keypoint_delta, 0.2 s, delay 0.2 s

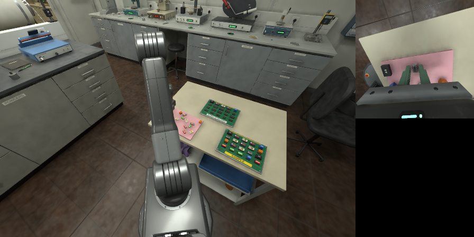R -66 706 661, 0 100 0, 62 0 79, 22. Base. Camera 737, 0 75 66, 100 0 0

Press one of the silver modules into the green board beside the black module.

R500500501514501516487501482 B500500500
